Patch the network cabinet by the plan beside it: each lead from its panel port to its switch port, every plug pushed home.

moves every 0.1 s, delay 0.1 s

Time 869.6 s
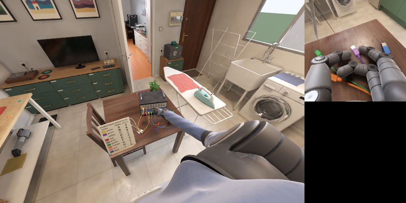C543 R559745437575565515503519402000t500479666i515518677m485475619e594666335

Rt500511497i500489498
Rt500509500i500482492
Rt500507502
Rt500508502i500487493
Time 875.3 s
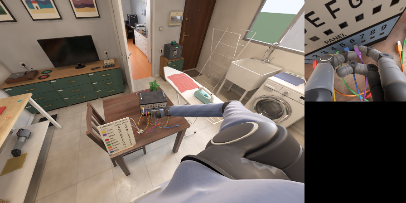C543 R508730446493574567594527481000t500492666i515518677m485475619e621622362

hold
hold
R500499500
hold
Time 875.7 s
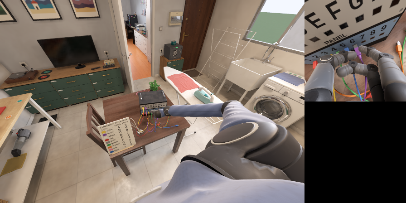C543 R507730446493574567594527481000t500493665i515518677m485475619e620622362

R499500500
hold
R499499501
R499498501
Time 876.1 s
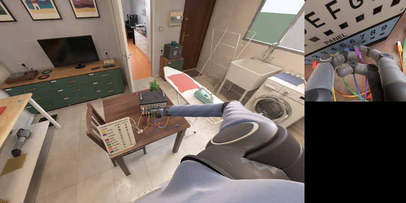C543 R507730447493574567594527481000t500493665i515519677m485475619e620622362

R499498501
hold
R500500501
hold
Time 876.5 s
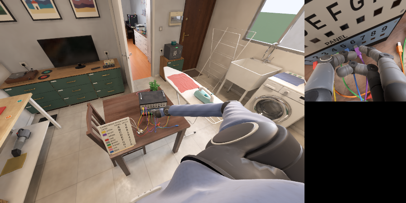C543 R507730447493574567594527481000t500493665i515519677m485475619e620622362

hold
R499499501
hold
hold
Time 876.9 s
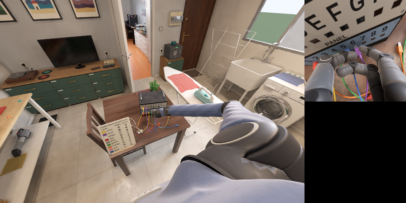C543 R507730448493574567594527481000t500493664i515519677m485475619e620622363

hold
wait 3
R499500501
R499500501500500501500
R499499502500500502500
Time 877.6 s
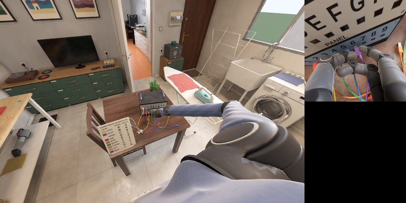C543 R507730448493574567594527481000t500494664i515520677m485475619e620622363

R499500502500500501500
R499500503500500499500
hold
R499499503500500501500
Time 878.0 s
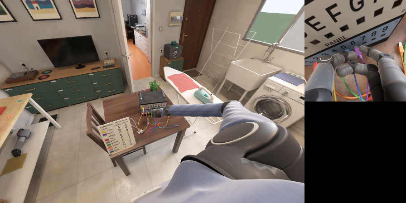C543 R507730448492574567594527480000t500494664i515520677m485475619e620623363

R499499504500500501500
R499500504501500499500
hold
Rt500490506
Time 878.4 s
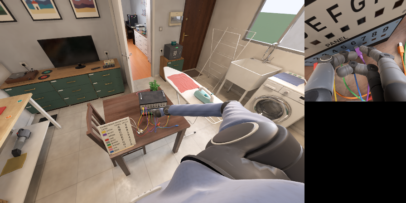C543 R507730449493574567594527480000t500495663i515521677m485475619e619623363

Rt500485507
Rt500481507
Rt500483505
Rt500487503
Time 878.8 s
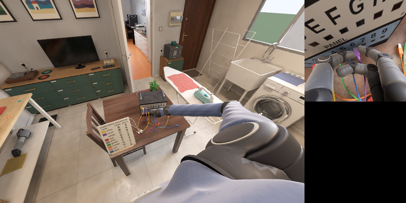C543 R507730449493574567594527480000t500486666i515513675m485475619e619622363

Rt500493500
Rt500500498i500489495
Rt500507497
Rt500513496
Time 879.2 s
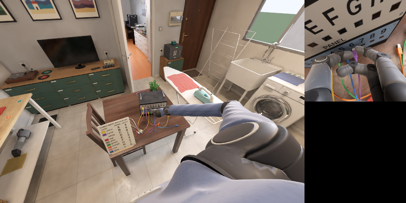C543 R507730449493574567594527480000t500483664i515508673m485475619e619623363

Rt500516496
Rt500513498
Rt500511499
Rt500506499i500491496
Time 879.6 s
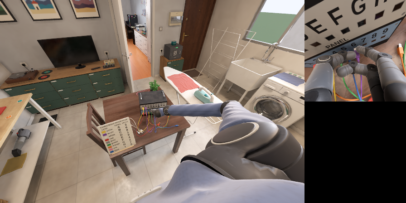C543 R507729449493573568594527480000t500492665i515513675m485475619e619623363

Rt500486502i500509499
Rt500490500i500510500
Rt500490499i500512501
Rt500490499i500514503
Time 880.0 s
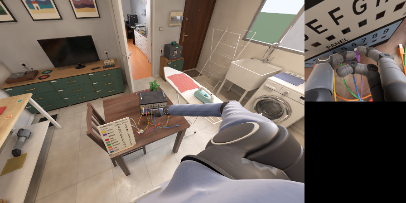C543 R507730449493573567594527480000t500488663i515520674m485475619e619623363

Rt500489499i500504502
Rt500488501i500499502
Rt500484504
Rt500480507i500497500
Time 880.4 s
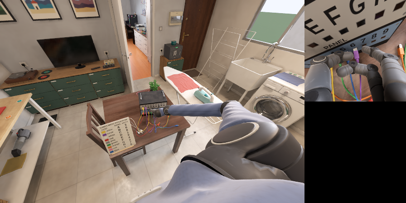C543 R507730449493574567594527480000t500483660i515526677m485475619e619623362

Rt500476509
Rt500474510i500499500
Rt500474510i500499500
Rt500474509
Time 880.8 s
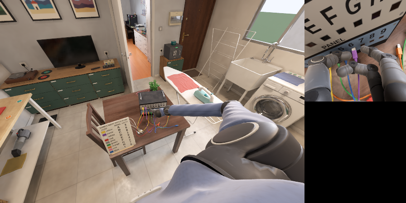C543 R508730449493574567594527480000t500478662i515524677m485475619e619622363

Rt500474509
Rt500474509
hold
R491497500
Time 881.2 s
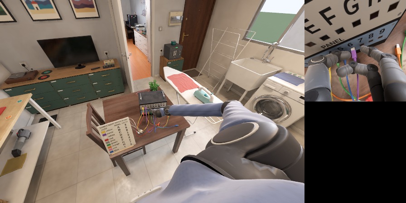C543 R508730449493574567594527481000t500476664i515523677m485475619e619622363

R494488496500501502500t500474508
R497478492500504505500t500475507
R502474486499514516500t500483504
R513479485498524528500t500509498
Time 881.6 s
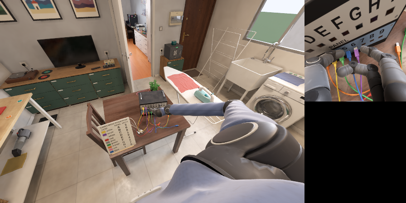C543 R509724445491573567589536472022t500454671i515523677m485475619e625620360

R517486482497529536500
R519490481496530538500i500500501
R519493481495530538500
R518494481495530537500
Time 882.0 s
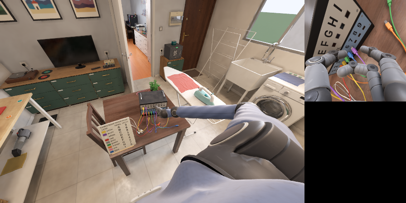C543 R516719439482571568540569439010t500466669i515523678m485475619e636617351

R517495481493529537500
R517494481492528537500
R518494481491528538500
R518494480491528538500
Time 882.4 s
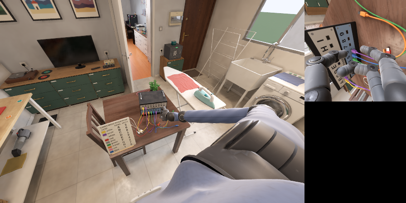C543 R523717431474568569473563428010t500467669i515523678m485475619e647612342

R519494481490527538500
R518495480488526538500
R517495481487526537500
R517495481486526537500
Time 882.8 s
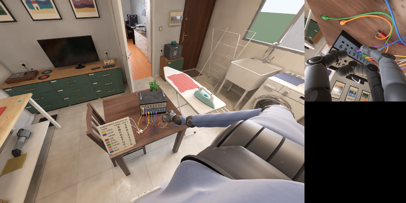C543 R530715424465563569421520442009t500467669i515523678m485475619e655605336

R516496481485525538500
R514499482485524538500
R504506491484524537500
R492512502482524537500
